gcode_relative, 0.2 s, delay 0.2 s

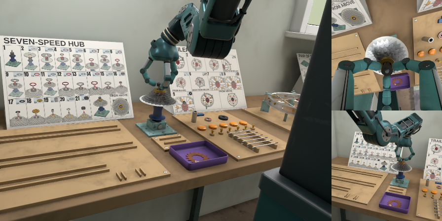R 561 -163 146, 0 0 -100, -71 -71 0, 30, tips 0 -23 136, 20 12 136, -20 11 137. Base. Camera -198 317 367, 79 -53 -32, -52 -84 11

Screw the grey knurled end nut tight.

G91 G1 X0.0 Y0.0 Z0.0 A-0.1 B-0.1 C18.0 S19.1
M100 (thumb) 0.0 1.7 0.0
M100 (index) -1.5 -0.5 0.0
M100 (middle) 1.0 -1.0 0.0
